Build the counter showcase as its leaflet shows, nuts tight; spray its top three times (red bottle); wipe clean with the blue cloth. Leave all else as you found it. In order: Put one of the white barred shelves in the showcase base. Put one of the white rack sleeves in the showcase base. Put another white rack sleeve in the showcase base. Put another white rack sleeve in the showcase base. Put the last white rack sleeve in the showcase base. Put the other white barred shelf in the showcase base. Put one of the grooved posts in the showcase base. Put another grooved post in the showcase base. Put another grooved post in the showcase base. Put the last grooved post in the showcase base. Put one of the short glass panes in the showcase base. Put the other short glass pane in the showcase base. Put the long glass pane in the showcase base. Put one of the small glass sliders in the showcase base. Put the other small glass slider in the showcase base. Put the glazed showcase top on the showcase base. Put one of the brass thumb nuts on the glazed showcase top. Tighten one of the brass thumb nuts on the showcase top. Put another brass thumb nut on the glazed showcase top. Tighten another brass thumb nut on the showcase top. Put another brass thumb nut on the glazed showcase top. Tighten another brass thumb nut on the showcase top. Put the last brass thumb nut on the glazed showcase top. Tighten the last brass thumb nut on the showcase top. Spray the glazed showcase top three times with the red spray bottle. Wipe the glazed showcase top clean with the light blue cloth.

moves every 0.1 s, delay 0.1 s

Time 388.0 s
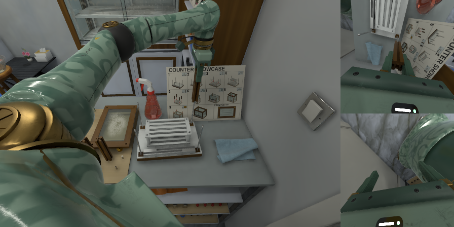C546 R537723177501600500410501543110e519605149 L528587386500600500492500600024e465538350

L499501500
L500506500
L500514500
L500524500
L500532500
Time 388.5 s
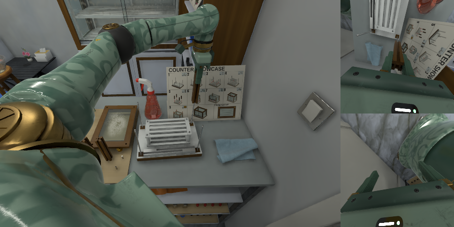C546 R537723177501600500410501543110e519605149 L528592386500600500492500600024e464542350

L500535500
L500536500
L499536500501500500500
L499536500
L500535500
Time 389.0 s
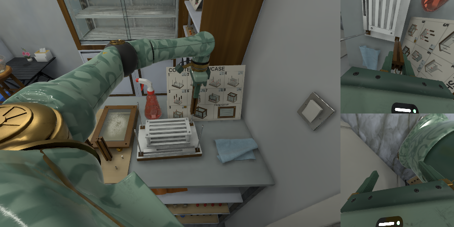C546 R537723177501600500410501543110e519605149 L528612386500600500492500600024e465552349

L500535500
L500531500
L499525501
L499516500
L499510500
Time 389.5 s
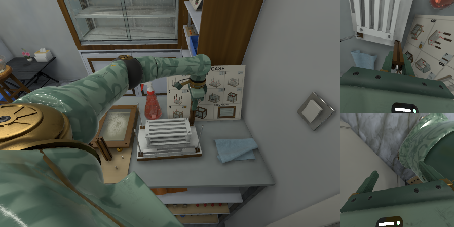C546 R537723177501600500410501543110e519605149 L528628386500600500492500600024e468559348

hold
hold
L499500501500500500520
hold
hold
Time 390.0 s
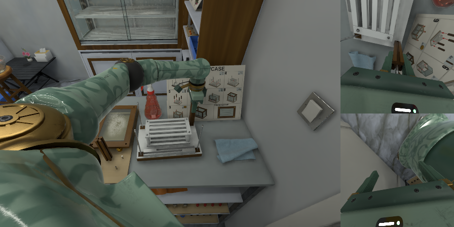C546 R537723177501600500410501543110e519605149 L528631386500600500492500600024e468560347

hold
L501497499
L501486499
L500473500
L500462500e494479505
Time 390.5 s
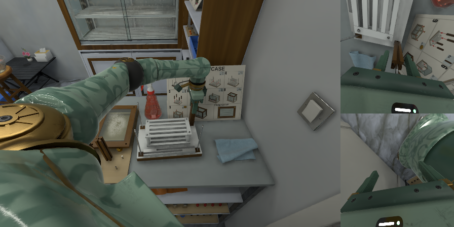C546 R537723177501600500410501543110e519605149 L528628386500600500492500600044e468559348

L498457499500501500500
L488460494500506500500
L477468488499511501500
L464483482499517501500
L456497478499521500500
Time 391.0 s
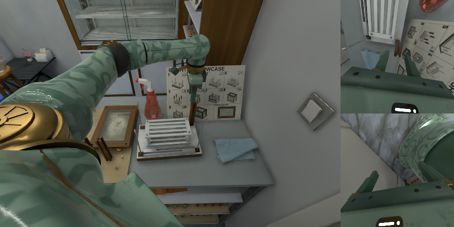C546 R537724177501600500410501543110e519605149 L522608384500600501501499600044e458549350

L453503477499522500500
L453503476498523500500
L453503476498523501500
L453503476499522501500
L453504476499522500500
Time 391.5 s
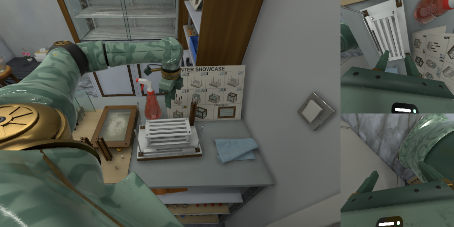C546 R537723177501600500410501543110e519605149 L497608372501600501542499591044e430548346

L453503476499523500500
L452503476499523500500
L452503477499523500500
L453503477499523501500
L453503476499522501500e465486465
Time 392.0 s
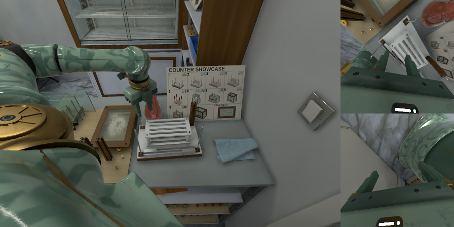C546 R537723177501600500410501543110e519605149 L471610359501600501576498565044e405542332

L453503477499522500500e466487460
L453503477499523500500
L453502477499522500500
L454503477499522500500
L457507478500521500500e481494454
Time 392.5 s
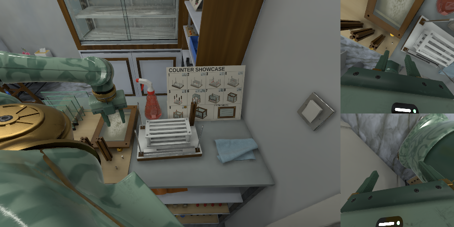C546 R537724177501600500410501543110e519605149 L443612346501600500597499523044e385533304

L462512481500518500500e487500462
L477517488500511500500e493504479
L491519496
L498512500500501501500
hold
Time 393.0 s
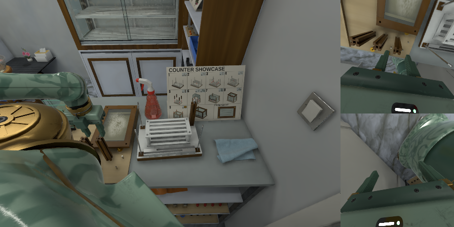C546 R537723178501600500410501543110e519605149 L429619339501600500600499501044e381534294

L501500499
hold
L500502500
L501510501
L501519501
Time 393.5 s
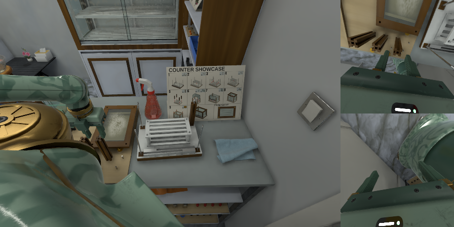C546 R537723177501600500410501543110e519605149 L429620339500600500600500501044e381534295

L501525500
L500526500
L500521500e503509509
L500514500
L500506499
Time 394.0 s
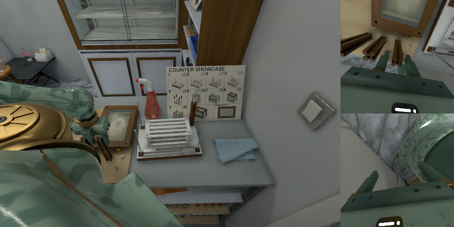C546 R537723177501600500410501543110e519605149 L430634339500600500600500501044e383538301

hold
L500500500
L500500500500500500475
hold
hold
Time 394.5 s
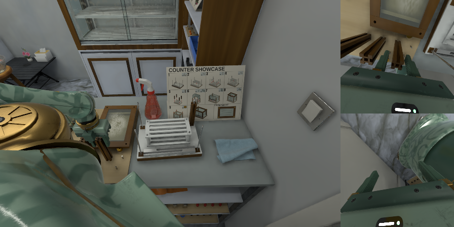C546 R537723177501600500410501543110e519605149 L430635339500600500600500501035e383539302

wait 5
L500499501
hold
hold
hold
L500489500
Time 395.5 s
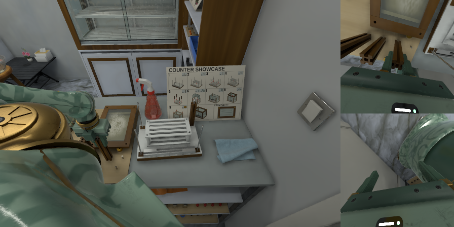C546 R537723177501600500410501543110e519605149 L430634339500600500600500501024e383538302

L500476500
L501465500e495491484
L501458501e495490482
L501452501500499500500e495487481
L501448500e497485483
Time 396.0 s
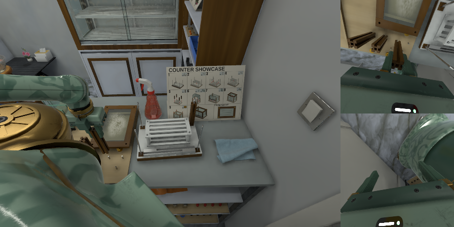C546 R537723177501600500410501543110e519605149 L430617340500600501600500501024e381534295

L500447500e499483486
L501447501e500482489
L508449501499497499500
L516452502499493499500
L530463503499487500500
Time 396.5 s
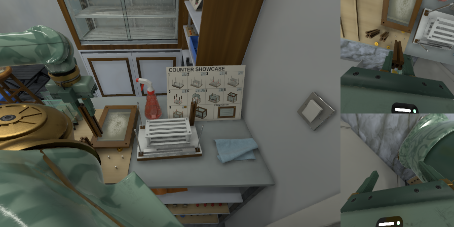C546 R537723177501600500410501543110e519604149 L433586340500600501600500507024e382522289

L543475504499482500500
L550486504499479500500
L553494504500477500500e521501550
L554497504500476500500
L552497504500477499500
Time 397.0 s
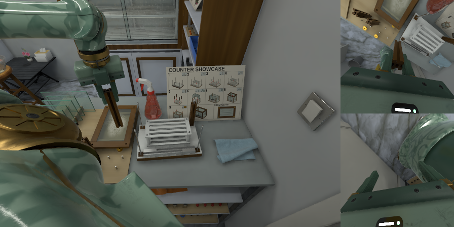C546 R537723177501600500410501543110e519605149 L459579342499600501589501545024e393519314

L541498502499482499500
L528499501499488500500e519531532
L521499499499490500500e521549530
L520499500500491500500e529568531
L522500503500491500500
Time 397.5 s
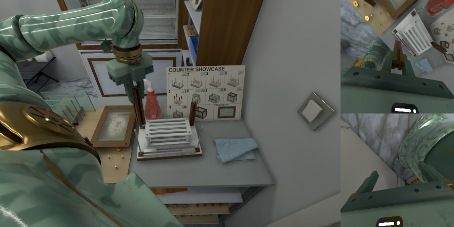C546 R537723178501600500410501543110e519604149 L474577342500600499576501565024e403534330

L530499504500487500500
L539498502501484501500
L545496502501481501500e546500524
L549496503500478500500e547490521
L552496504501477500500e547486518
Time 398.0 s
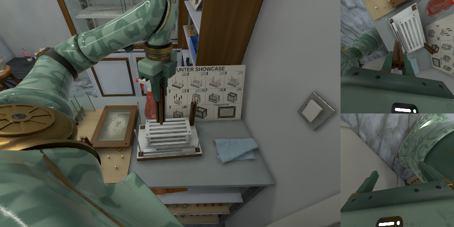C546 R537723177501600500410501543110e519604148 L494576344499600500553501585024e425551344

L553497504501476499500e546483513
L553496504501476499500e545483509
L552497504500476499500
L550500504500477499500
L546505504501479499500
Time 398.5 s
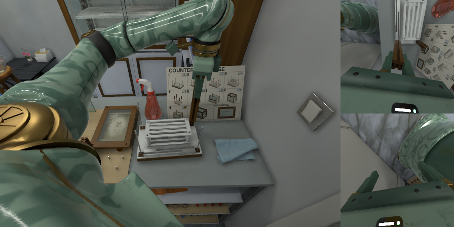C546 R537724178501600500410501543110e519605149 L525575346499600499507501600024e457542351

L535512502501484499500
L517519501500492498500
L504518500
L499510500
hold
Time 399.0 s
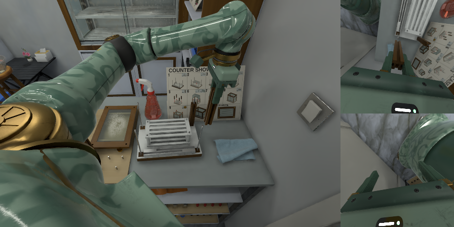C546 R537724177501600500410501543110e519605149 L535582347500600500493500600024e465546350

hold
hold
hold
hold
L499500500
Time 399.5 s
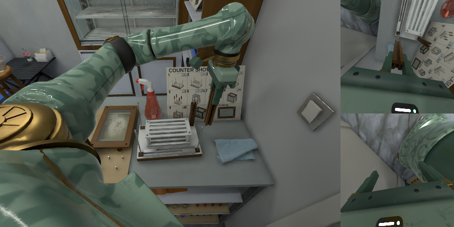C546 R537724177501600500410501543110e519605149 L535583347500600499493501600024e465546350

hold
hold
L495501499
L491503498501499500500
L490504498
L492503499
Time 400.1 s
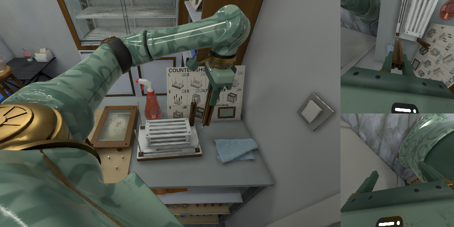C546 R537724177501600500410501543110e519605149 L532584346501600501492500600024e463547350

L496503499
L499504499
L500504500
L500504500
L500505500
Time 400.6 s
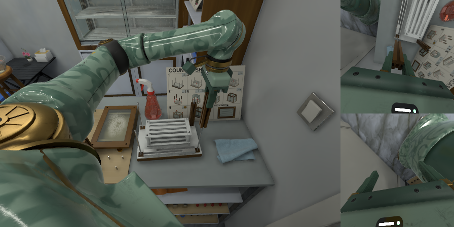C546 R537724178501600500410501543110e519605149 L531586346501600500492500600024e460549350

L500505500
hold
hold
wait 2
L499507500
L499516500e497514499
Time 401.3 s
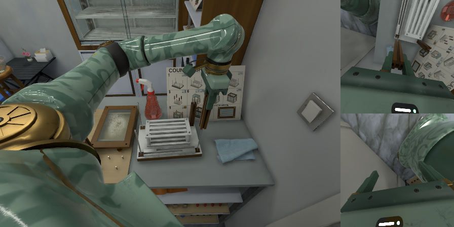C546 R537724178501600500410501543110e519605149 L531588346501600500492500600024e460550350

L499525500e497520498
L500537500e498526496
L500536500e498524495
L500536499e498524494
L500536499
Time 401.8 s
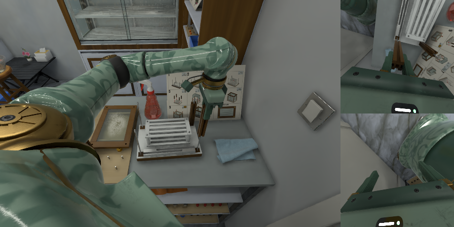C546 R537723177501600500410501543110e519604148 L531601346500600500491500600024e459559348

L500536500501501500500
L499536500
L499535500
L500531500
L500525500
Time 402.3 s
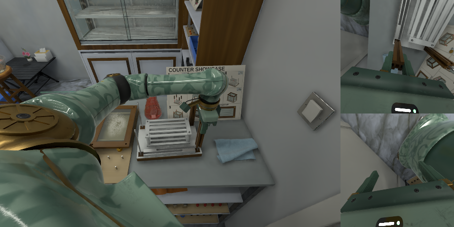C546 R537723177501600500410501543110e519605148 L531622346500600500492500600024e458571344

L500517500
L500510500
L499505500
hold
hold
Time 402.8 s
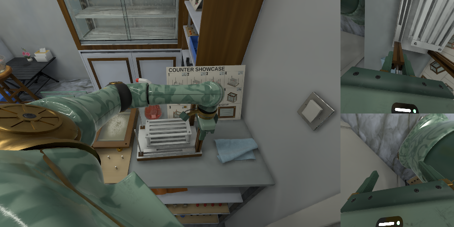C546 R537723177501600500410501543110e519605149 L531630347500600501492500600024e458576343

L500501500500500500520
hold
hold
hold
L500496499
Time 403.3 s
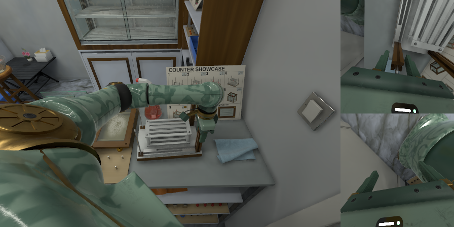C546 R537723177501600500410501543110e519605148 L531631347500600500492500600044e458576342

L500484500
L500471500
L500461500
L500457500
L500462500
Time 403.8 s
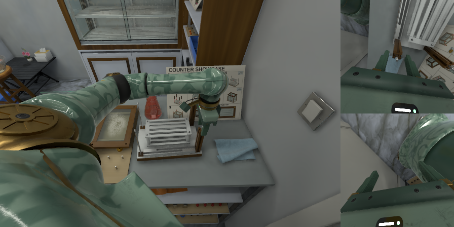C546 R537723177501600500410501543110e519605149 L531617346501600501492499600044e458570345

L500472500e502487504
L500486500
hold
L500500500
hold
hold
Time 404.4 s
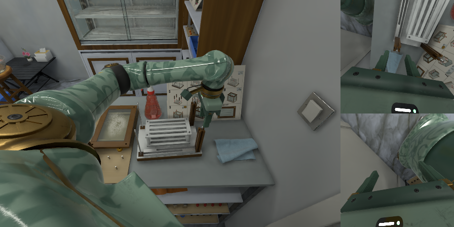C546 R537723177501600500410501543110e519605149 L531607347500600501492499600044e459563347

hold
B499501499
B496504499
B492508500
B487512500
B483517500
B480520500
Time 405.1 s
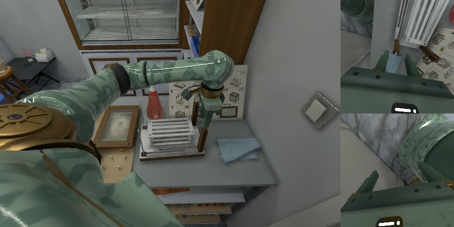C546 R537723177501600500410501543110e519605149 L531608347500600501492499600044e459563347

B477523499
B474526499
B472528500
B470530500
B469531499
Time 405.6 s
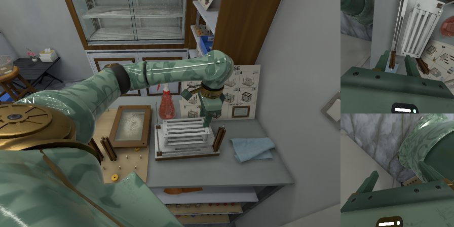C546 R537723177501600500410501543110e519605149 L531607347500600501492499600044e459563347

B469532499
B469531500
B470530500
B472528499
B474526499
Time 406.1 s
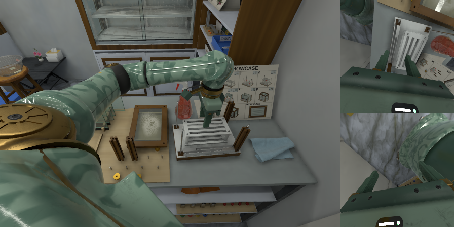C546 R537723178501600500410501543110e517605149 L531607347501600501492499600044e457563347

B477524500
B480521500
B483517499
B487512499
B492508500
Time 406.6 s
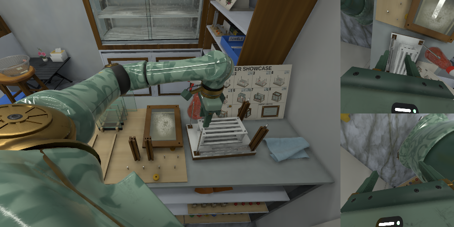C546 R538723177501600500410501543110e519605148 L531607347501600501492499600044e460563347

B496504500
hold
hold
hold
hold
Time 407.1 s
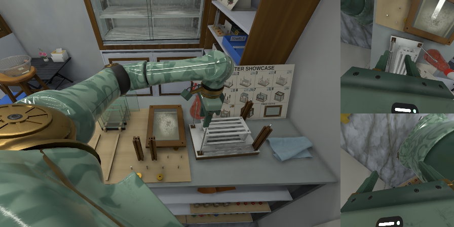C546 R537723177501600500410501543110e519605149 L531607347500600501492499600044e459563347

hold
hold
L487501498
L472502495500501500500
L460503493
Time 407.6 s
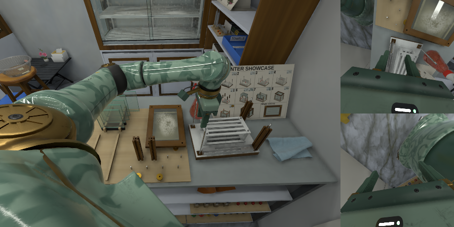C546 R537723177501600500410501543110e519605149 L525608346501600501493499600044e453563347

L454504493499502500500
L451504492
L451504492499502501500
L450505492
L451505492499502500500
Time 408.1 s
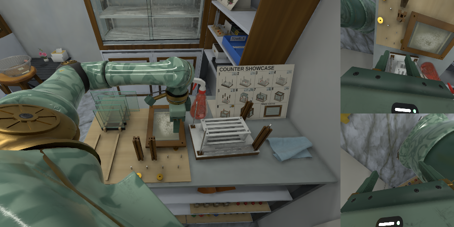C546 R537723177501600500410501543110e519605149 L501610342500600501496499600044e432560344

L454509493
L461514494
L476518496500501501500
L491518499
L499512500
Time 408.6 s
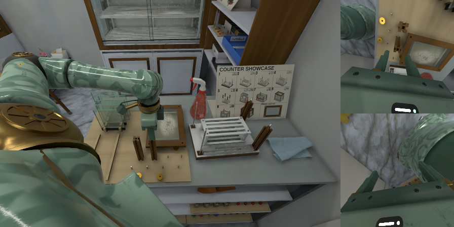C546 R537723178501600500410501543110e519605149 L482618339500600500498500600044e411551336

hold
hold
hold
hold
hold
L499510501
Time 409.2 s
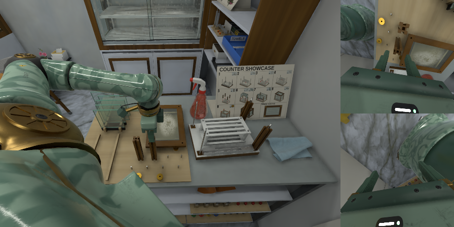C546 R537723177501600500410501543110e519605149 L482619339500600500498500600044e411551336

L497522501
L497528500
L499528500
L500522500
L500515499
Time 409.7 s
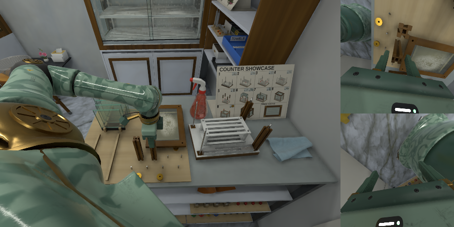C546 R537723177501600500410501543110e519605149 L482631340500600500498500600044e412556336

L499507499
hold
hold
L500499500501500500475
hold
